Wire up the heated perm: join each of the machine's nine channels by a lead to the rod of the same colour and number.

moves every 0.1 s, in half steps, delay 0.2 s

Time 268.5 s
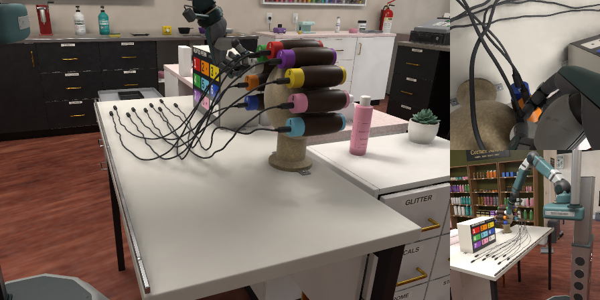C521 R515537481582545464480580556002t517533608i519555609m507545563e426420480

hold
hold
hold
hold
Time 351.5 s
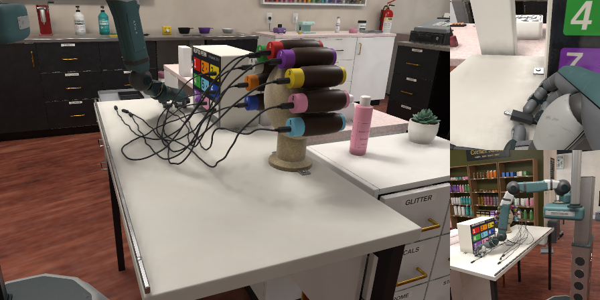C521 R455593602491573567599496517009t519528607i518562608m506543573e416474540

Rt499500500i501495500
Rt499502499i501497499
Rt499512495i502490494m500500499
Rt501522489i504482487m500500497
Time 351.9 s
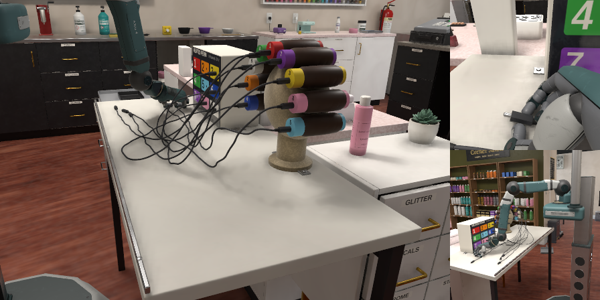C521 R455594602491573567599496517006t519529607i519557608m506543573e416474540

Rt502526485i505479484m500500497
Rm500500497
R503498499t501524486i504480487m500500497
R502490501m500500497
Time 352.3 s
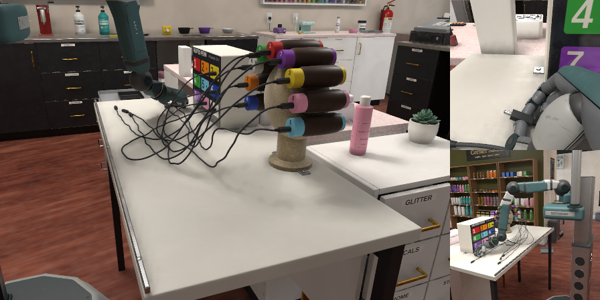C521 R455594602491574567599496517000t520534605i519554606m506543569e416474540

R500482500t501524485i505479486m500500497
R501474498t501523485m500500497
R501466498t501519488i504482488m500500497
R500460500t500516491i503485491m500500497
